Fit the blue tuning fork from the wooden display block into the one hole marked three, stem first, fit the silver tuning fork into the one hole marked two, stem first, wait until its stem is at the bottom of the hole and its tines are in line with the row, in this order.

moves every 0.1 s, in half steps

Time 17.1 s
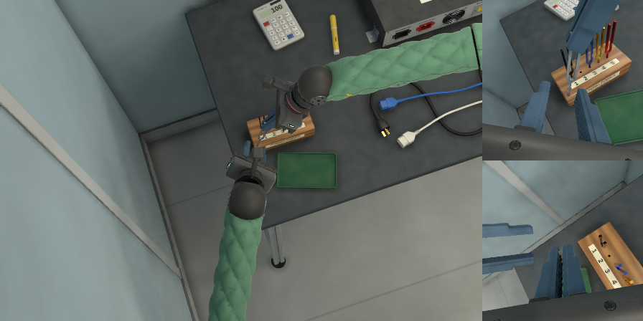C570 R484890406444582489503515599004e638811409 L477895395506558581588536468030e457910234

R514504511515472479500e464520513
R514502511517472480500e461518509
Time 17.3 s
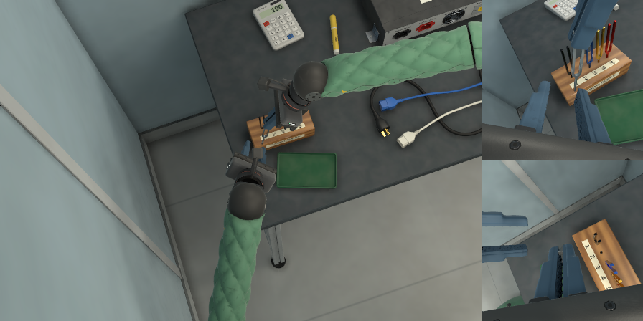C570 R485891407452587489494510599004e636812409 L477895395506558581588536468030e457910234

R516504512517472480500e461512506 L502496497
R515504514516472482500e458504500
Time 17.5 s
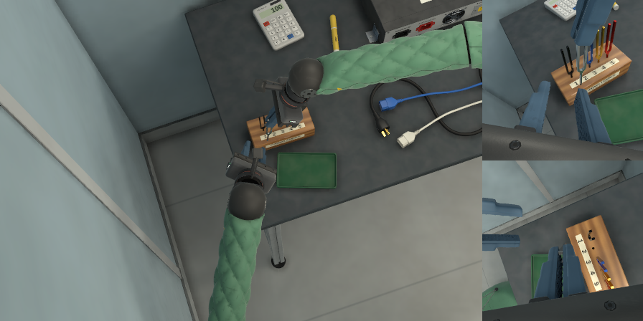C570 R487892409459590489485505599004e634813410 L477895395506558581588536468030e457910234

R508508524512478484500e454508502
R500516533509484489500
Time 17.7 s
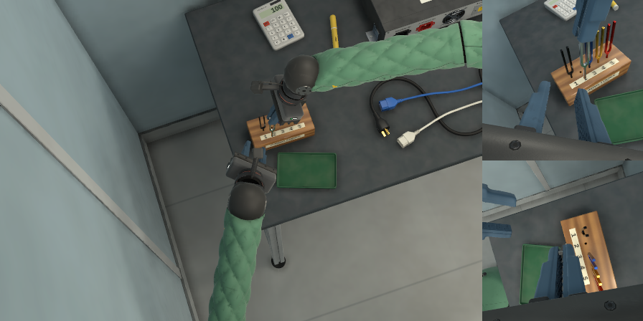C570 R488893411465593490476501597004e631813409 L477895394506558581588536468030e457910234

R494520539506492494500
R492522540
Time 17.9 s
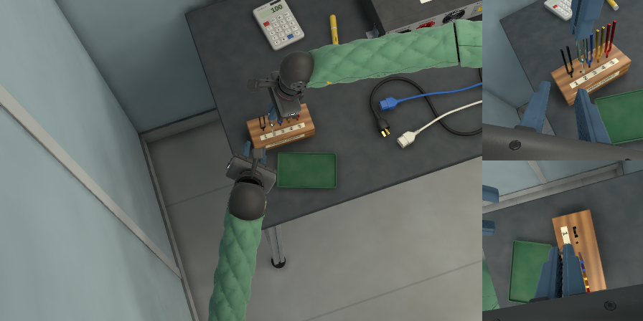C570 R487895416468594491472500596004e629814410 L477895394506558581588536468030e457910234

R494522525
R497518508500500500500
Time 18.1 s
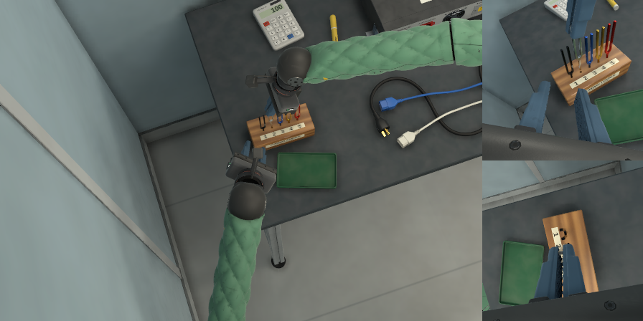C570 R486898419468594491472500596004e628816411 L477895395506558581588536468030e457910234

R501508498
hold
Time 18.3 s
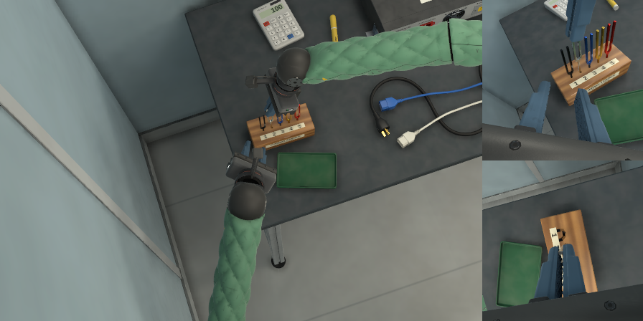C570 R486900419468594491472500596004e627816411 L477895395506558581588536468030e457910234

hold
hold
R501498498
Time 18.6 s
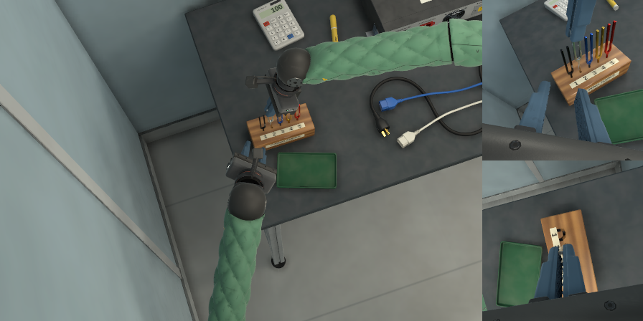C570 R486900419468594491472500596004e627816411 L477895394506558581588536468030e457910234

R504500498
R504502498
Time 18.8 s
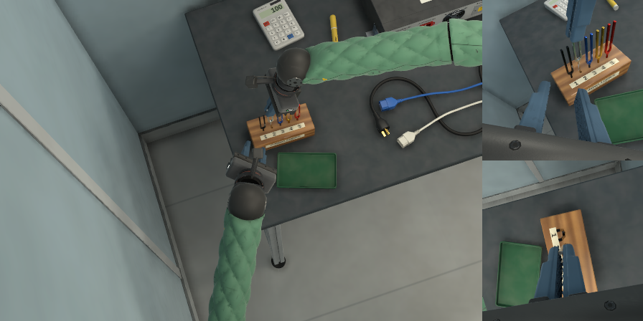C570 R486900419468594491472500596004e627816411 L477895395506558581588536468030e457910234

R502504497
R500504496
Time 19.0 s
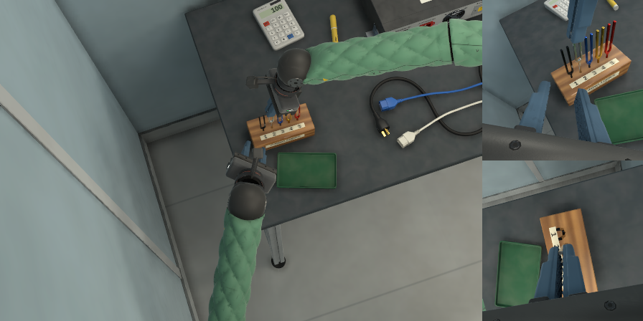C570 R487901419468594491472500596004e627816411 L477895395506558581588536468030e457910234

R500504496
R501500498
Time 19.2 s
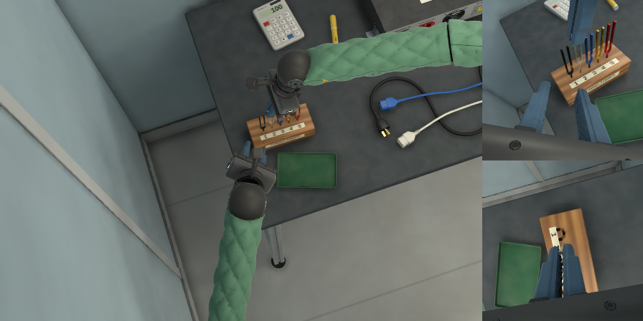C570 R486902419468594491472500596004e627817411 L477895395506558581588536468030e457910234

hold
hold
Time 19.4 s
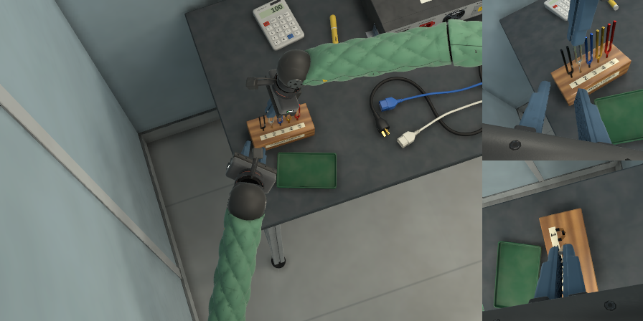C570 R486902419468594491472500596004e627817411 L477895395506558581588536468030e457910234

hold
R502502497
